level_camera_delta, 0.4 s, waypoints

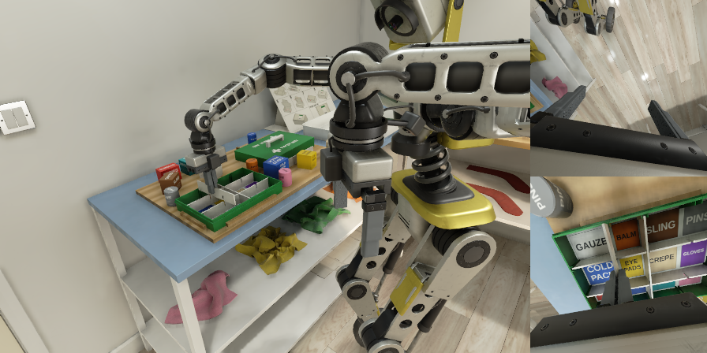R -195 440 841, 3 100 -4, 70 0 71, 2. L 105 272 385, 0 100 0, 10 0 -100, 110. Base. Camera 519, -4 44 90, 100 9 0

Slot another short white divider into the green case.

R501517499504500503498 L500500500 B500500500
